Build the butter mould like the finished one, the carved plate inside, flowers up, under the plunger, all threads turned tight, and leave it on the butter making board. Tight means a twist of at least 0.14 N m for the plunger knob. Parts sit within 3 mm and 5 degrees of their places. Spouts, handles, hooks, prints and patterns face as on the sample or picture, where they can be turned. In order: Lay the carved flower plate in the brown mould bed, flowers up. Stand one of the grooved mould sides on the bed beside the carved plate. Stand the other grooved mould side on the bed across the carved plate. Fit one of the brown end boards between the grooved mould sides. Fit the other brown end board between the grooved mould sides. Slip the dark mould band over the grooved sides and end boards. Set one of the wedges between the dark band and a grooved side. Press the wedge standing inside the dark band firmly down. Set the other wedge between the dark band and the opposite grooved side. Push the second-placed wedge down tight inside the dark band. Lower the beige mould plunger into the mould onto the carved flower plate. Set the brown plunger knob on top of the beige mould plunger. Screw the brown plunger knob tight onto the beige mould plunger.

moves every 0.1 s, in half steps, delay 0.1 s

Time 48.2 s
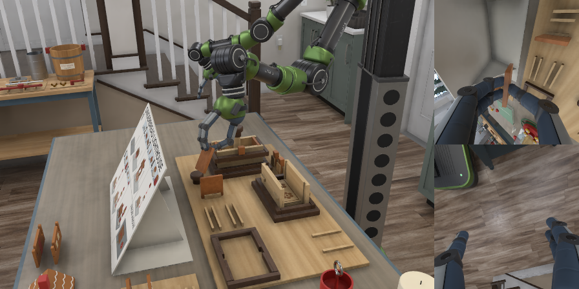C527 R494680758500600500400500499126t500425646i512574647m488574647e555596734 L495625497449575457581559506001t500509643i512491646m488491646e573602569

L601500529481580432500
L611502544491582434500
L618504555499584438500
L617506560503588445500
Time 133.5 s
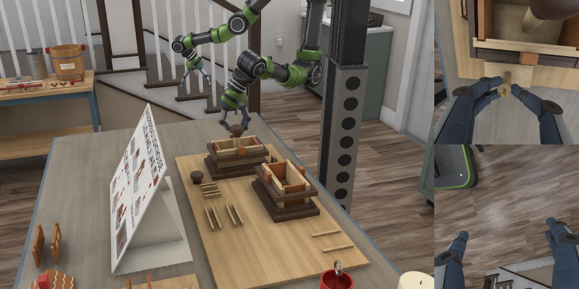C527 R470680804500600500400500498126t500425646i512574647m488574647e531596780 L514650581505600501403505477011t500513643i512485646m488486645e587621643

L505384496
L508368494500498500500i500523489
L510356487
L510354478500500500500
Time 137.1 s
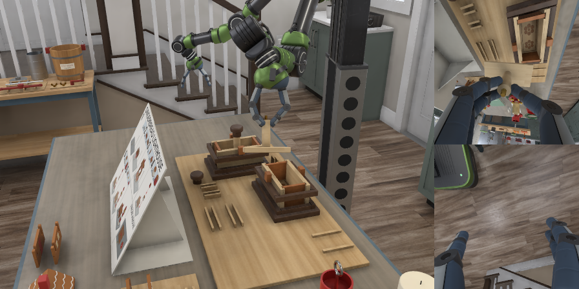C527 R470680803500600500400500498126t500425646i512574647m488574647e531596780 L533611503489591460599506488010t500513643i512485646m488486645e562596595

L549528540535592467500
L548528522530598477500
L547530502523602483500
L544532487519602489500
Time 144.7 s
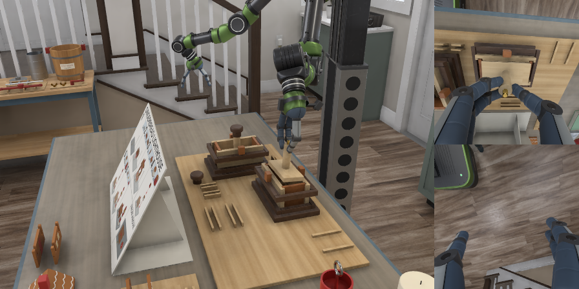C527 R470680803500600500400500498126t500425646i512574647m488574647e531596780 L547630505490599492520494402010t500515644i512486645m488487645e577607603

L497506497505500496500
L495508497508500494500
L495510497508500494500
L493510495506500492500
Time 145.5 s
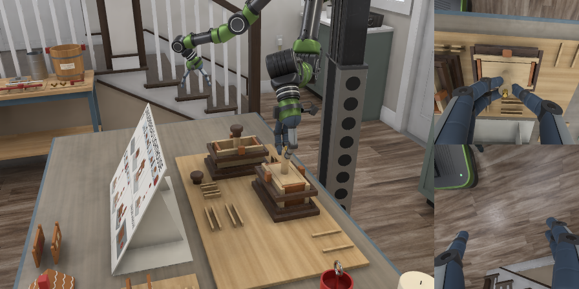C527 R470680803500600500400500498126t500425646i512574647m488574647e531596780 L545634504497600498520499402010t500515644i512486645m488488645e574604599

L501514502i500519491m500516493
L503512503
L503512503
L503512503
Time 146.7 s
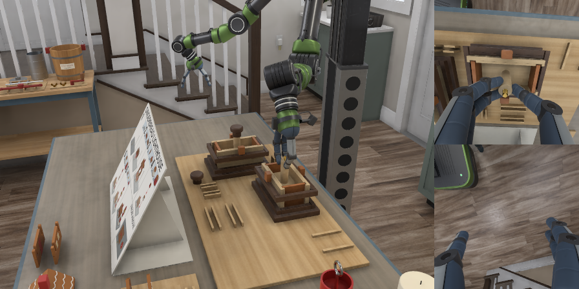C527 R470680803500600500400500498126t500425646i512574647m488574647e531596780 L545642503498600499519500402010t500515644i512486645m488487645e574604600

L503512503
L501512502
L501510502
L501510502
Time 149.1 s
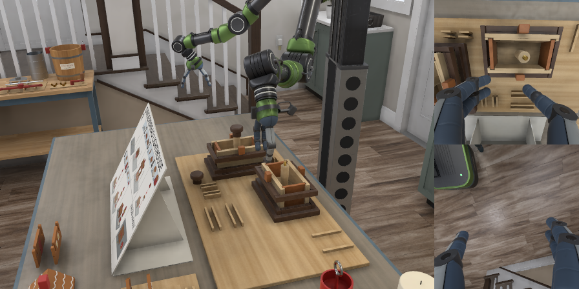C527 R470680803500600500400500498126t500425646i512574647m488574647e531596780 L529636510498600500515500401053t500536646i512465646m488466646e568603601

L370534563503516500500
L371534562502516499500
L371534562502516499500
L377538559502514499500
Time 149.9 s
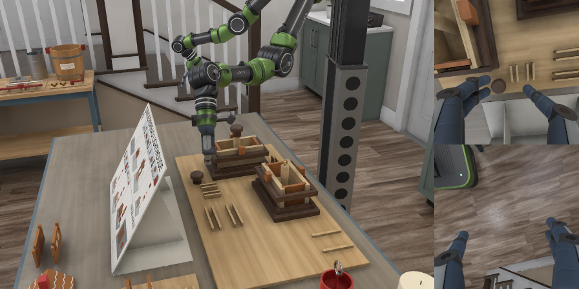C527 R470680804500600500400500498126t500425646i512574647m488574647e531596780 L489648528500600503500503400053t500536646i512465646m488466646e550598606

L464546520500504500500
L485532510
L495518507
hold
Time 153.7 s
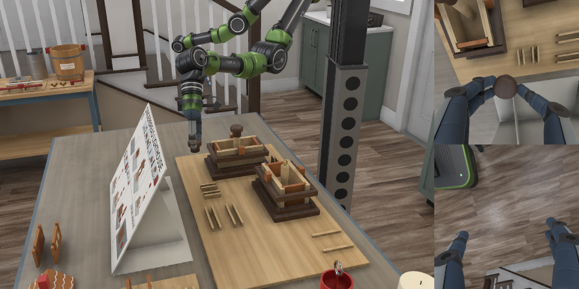C527 R470680804500600500400500498126t500425646i512574647m488574647e531596780 L481637532499600503497503400032t500524644i512475647m488475647e546595606

hold
Lt500491498i500509498m500509498 B497501500
B488505500
B475511501
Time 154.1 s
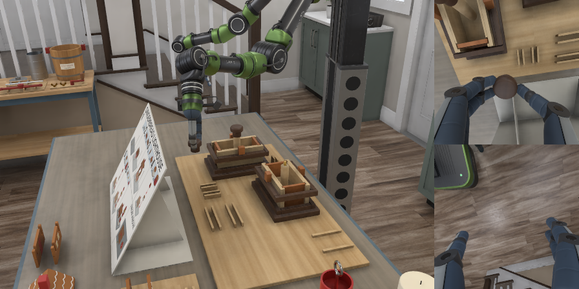C527 R470681803501600500400501498126t500425646i512574647m488574647e531596780 L482637532499600503497503400032t500524645i512475647m488475647e546595606

Li500508498m500508498 B462516501
B453520501
Lt500491497i500507498m500507498 B447523501
Li500506498m500506498 B445524501
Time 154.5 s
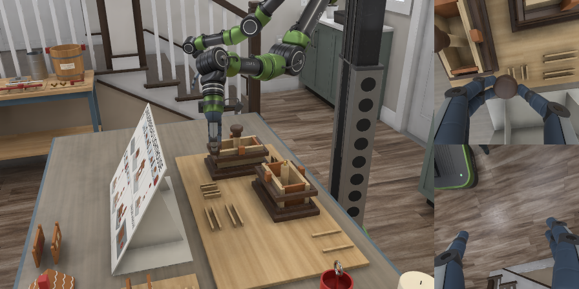C527 R488681796500600500400500498126t500425646i512574647m488574647e547597773 L500637525499600502497502400032t500525645i512475647m488475647e562595600

Lt500492497 B447523501
Lt500492498i500507498m500507498 B452520501
Lt500490498i500509498m500509498 B460517501
Lt500488496i500510497m500510497 B471512501
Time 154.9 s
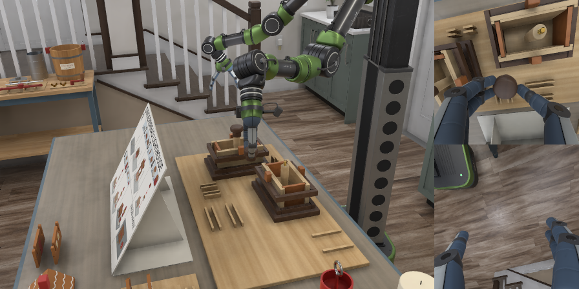C527 R511680785500600500400500498126t500425646i512574647m488574647e569596764 L525637514499600503497503400032t500524644i512475646m488475646e585595590

Lt500488496 B483507500
Lt500489497m500509498
L495498504499500498500t500490497
hold
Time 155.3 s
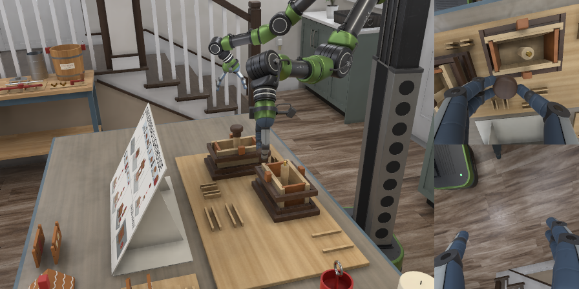C527 R518680783500600500400500498126t500425646i512574647m488574647e577595761 L531637512499600503497503400032t500524644i512475646m488475646e594594587

L501498502
hold
hold
hold
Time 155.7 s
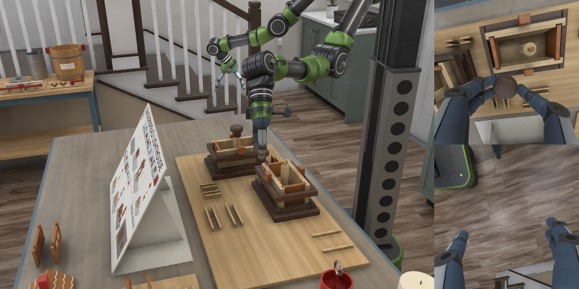C527 R516681784501600500400501498126t500425646i512574647m488574647e578596760 L530637512500600502497502400032t500524644i512475646m488475646e594595587

hold
hold
Li500509498
hold
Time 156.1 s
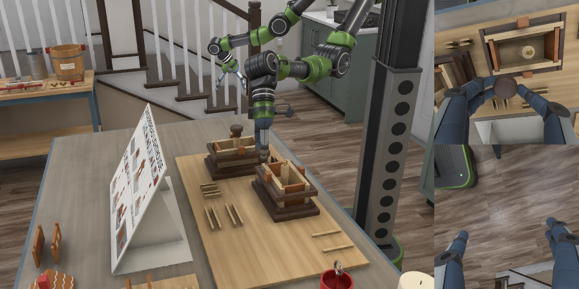C527 R517680783500600500400500498126t500425646i512574647m488574647e578596760 L530637512500600502497502400032t500524644i512475646m488475646e594595587

hold
hold
L512492498500490500500
L516486494500476500500
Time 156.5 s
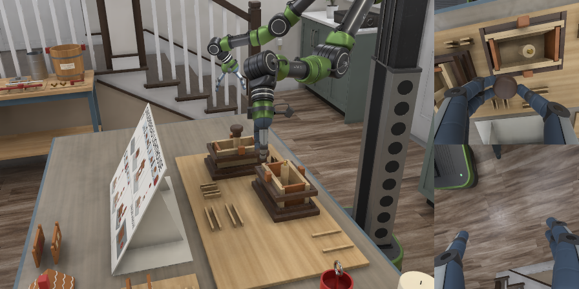C527 R517680783500600500400500498126t500425646i512574647m488574647e578596760 L530637512500600502497502400032t500524644i512475646m488475646e594595587

L524480491500456500500t500491497
L531474487500440500500
L537472485500424500500
L538472484500414500500t500490497
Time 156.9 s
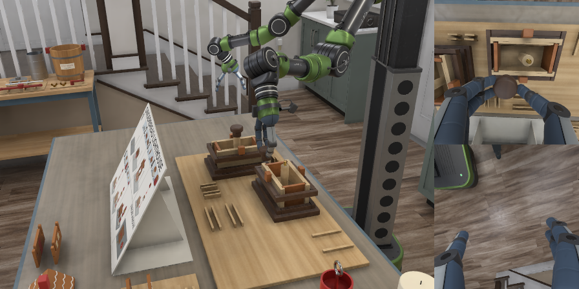C527 R517680783500600500400500498126t500425646i512574647m488574647e578596760 L534634511499600502521503402032t500524644i512475646m488475646e593593585

L539472481500406500500
L540474482500402500500
L541474481499402498500
L541478481499404498500
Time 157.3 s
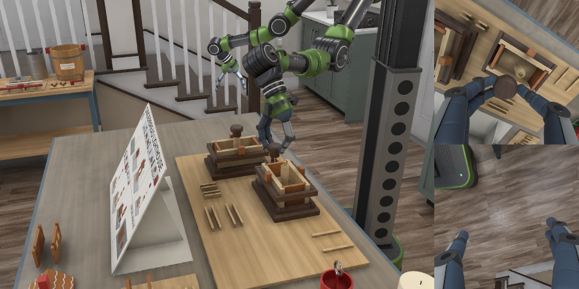C527 R517680783500600500400500498126t500425646i512574647m488574647e578596760 L539631507497600502566503425032t500524644i512475646m488475646e591588581

L539488478498414501500
L533500477498426501500
L528510487500446500500
L519514497502464499500
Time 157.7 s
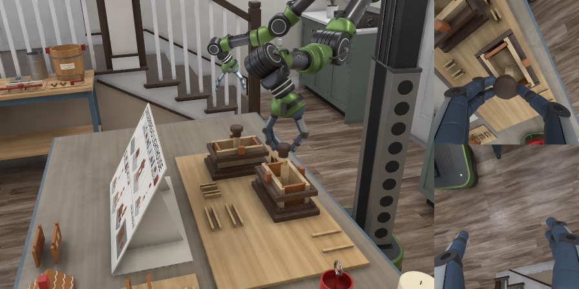C527 R517680783500600500400500498126t500425646i512574647m488574647e578596760 L545629504496600500593503463032t500524644i512475646m488475646e589581575

hold
L507504505
hold
L504498505
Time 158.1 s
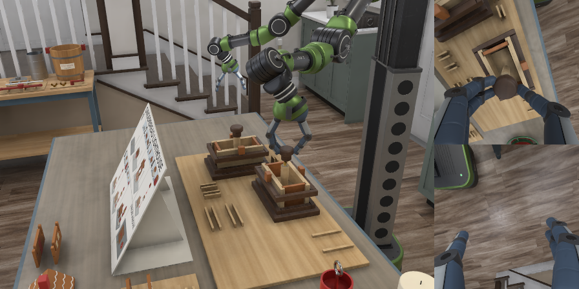C527 R517680783500600500400500498126t500425646i512574647m488574647e578596760 L546631503497600500596503474032t500524644i512475646m488475646e589578572

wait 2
L503498503
L498502504501498502500
L498506504
L498508504
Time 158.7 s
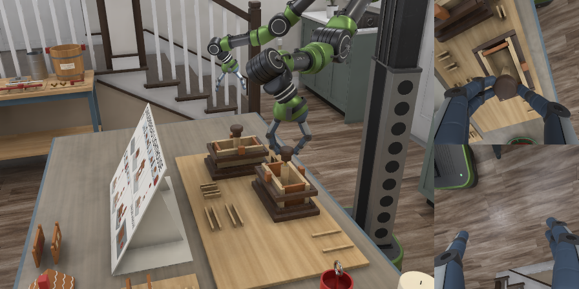C527 R517680783500600500400500498126t500425646i512574647m488574647e578596760 L546632504497600500597503474032t500524644i512475646m488475646e589578572

L501510504501500502500
L503510503
L503510503
L504510502
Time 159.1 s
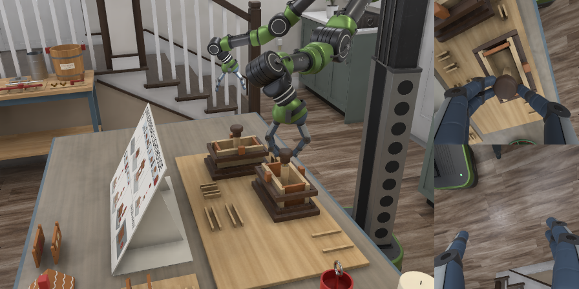C527 R517680783500600500400500498126t500425646i512574647m488574647e578596760 L546634504496600501597504474032t500524644i512475646m488475646e589577572

L503508503
L503506503
L503504503
hold
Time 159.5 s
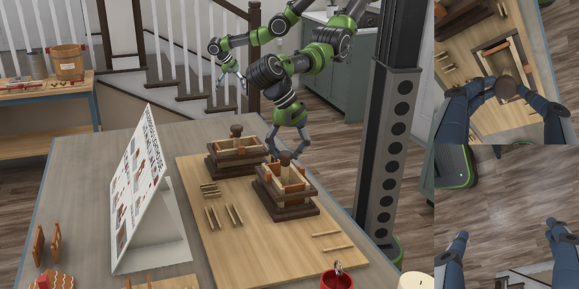C527 R517680783500600500400500498126t500425646i512574647m488574647e578596760 L546635504496600501597504474032t500524644i512475646m488475646e589577572

hold
hold
hold
L503502503500508500500
L501502502498542501500
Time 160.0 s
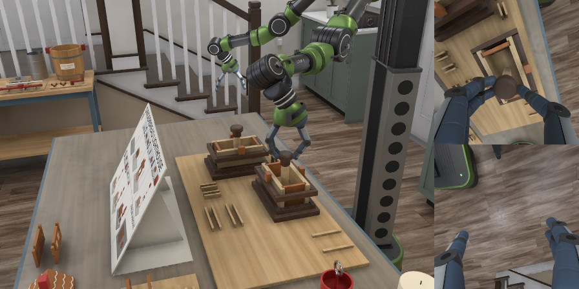C527 R517680783500600500400500498126t500425646i512574647m488574647e578596760 L546635504496600501597504474032t500524644i512475646m488475646e589577572

L501502502498580501500
L500502503500610500500
L500502503499626498500
L500502503499632498500t500489497
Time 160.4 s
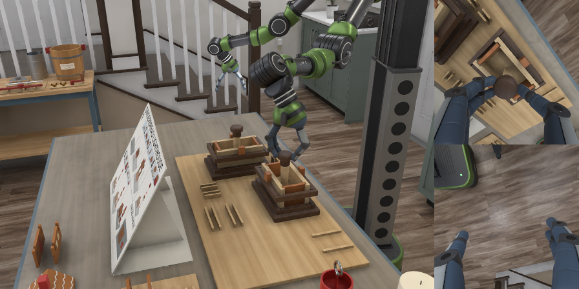C527 R517680783500600500400500498126t500425646i512574647m488574647e578596760 L545635504496600503578505438032t500524644i512475646m488475646e592584576

L500502503497632500500
L501502502497632500500
L500502503497632500500
L500502503497634500500
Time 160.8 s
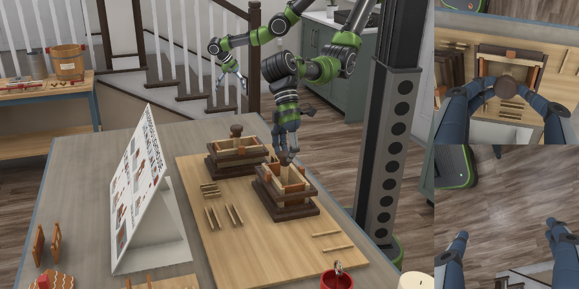C527 R517680783500600500400500498126t500425646i512574647m488574647e578596760 L545636504499600505518505402032t500524644i512475646m488476646e598594582

L500502503496628501500
L501500502497594503500
hold
L501500502498524501500
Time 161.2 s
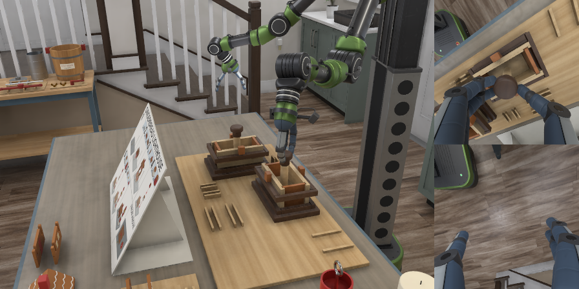C527 R517680784500600500400500498126t500425646i512574647m488574647e578596760 L545636504502600504458504410032t500524644i512475646m488476646e604599584

hold
hold
hold
L503498500500484500500t500492498i500507498m500506499
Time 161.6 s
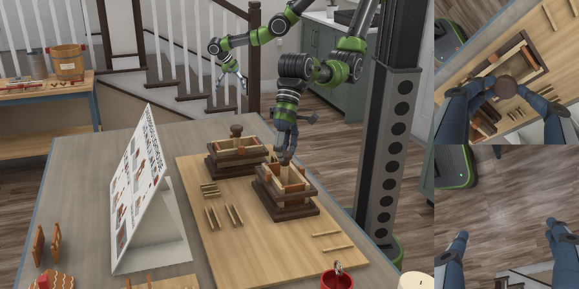C527 R517680784500600500400500498126t500425646i512574647m488574647e578596760 L545636504502600503452504412032t500524644i512475646m488476646e605599584

L503496497500464500500t500497500i500502500m500502500
L503496497500428500500t500501500i500499500m500499500
L506496498500396500500t500502500i500498500m500498500
L506496498500374500500t500503500i500497500m500497500
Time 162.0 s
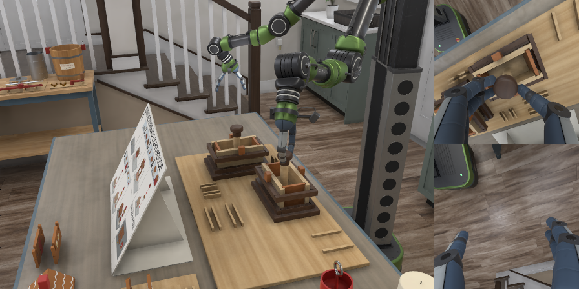C527 R517680784500600500400500498126t500425646i512574647m488574647e578596760 L545635504501600505474505404035t500526645i512474647m488474647e603598583

L504498499497362500500
L504496499497358500500i500498500m500498500
L506496501497356500500t500502500
L506494501499356498500i500499500
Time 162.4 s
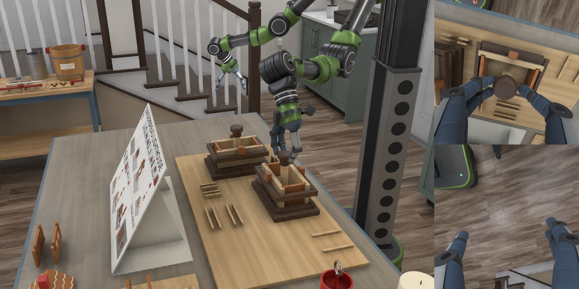C527 R517680783500600500400500498126t500425646i512574647m488574647e578596760 L545636504497600505546505411039t500528645i512471647m488471647e597593581

L506496501499356498500
L507496502499356498500t500501501
L508496504500364497500
L510494502500400497500
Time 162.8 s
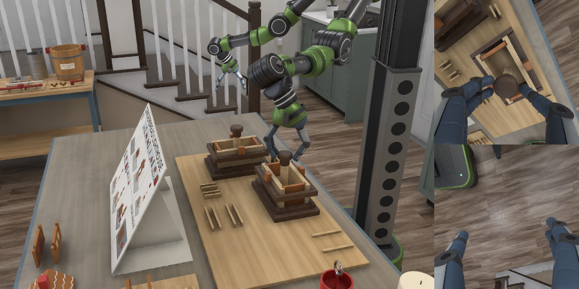C527 R517680783500600500400500498126t500425646i512574647m488574647e578596760 L545636504495600501595506470042t500530645i512471647m488471647e590581574

hold
hold
hold
hold
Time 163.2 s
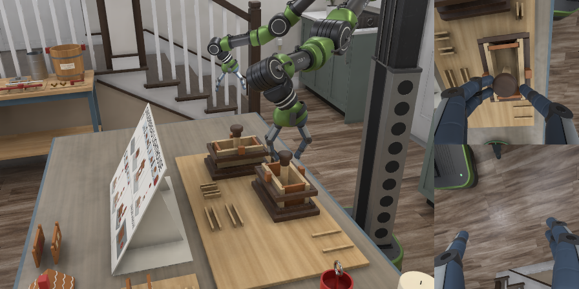C527 R517680783500600500400500498126t500425646i512574647m488574647e578596760 L546635504496600500600504503042t500530646i512471647m488471647e588571568

hold
L503496503t500495500i500504500m500505500
L501496504499510498500t500496499i500503499m500504499
L501496504500548500500t500488497i500509498m500509498
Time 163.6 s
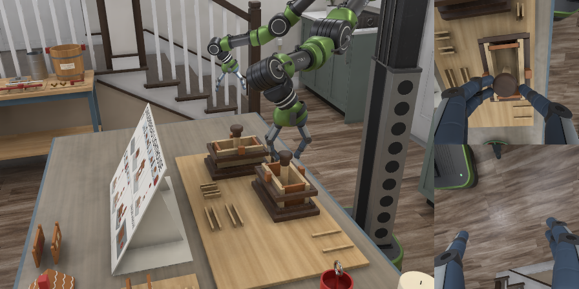C527 R517680783500600500400500498126t500425646i512574647m488574647e578596760 L546635504496600500600504503038t500528646i512472647m488473647e588571568

L501498504500594500500t500482493i500514496m500514496
L501498504500628500500t500489497i500510498m500508498
L501498504499644498500t500492498i500510498m500506499
L503498503497650500500t500493499m500505499
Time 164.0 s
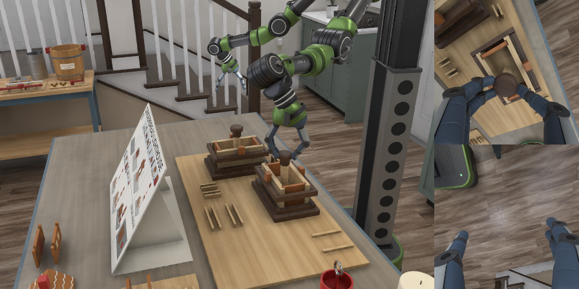C527 R517680783500600500400500498126t500425646i512574647m488574647e578596760 L545635504495600503590505456031t500523644i512473646m488477646e590579573

L503498503497652500500t500494499i500509498m500504499
L503498503497654500500t500494499i500507499m500503500
L503498503497654500500t500495499i500505499m500502500
L501498502497654500500t500496499m500501500
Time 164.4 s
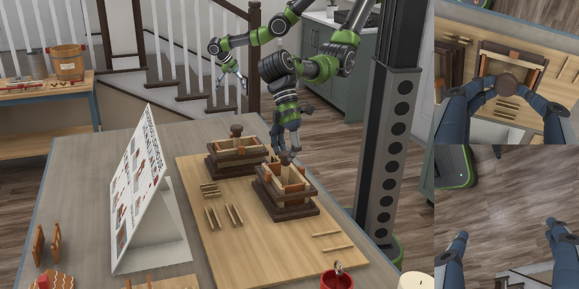C527 R517680783500600500400500498126t500425646i512574647m488574647e578596760 L545635504499600505528506404031t500524645i512474646m488478646e597592581

L501500502496646501500t500497499i500504499
L500498500497606503500t500498500m500500499
L502498499497562503500i500504499
L502498499i500505499m500501500
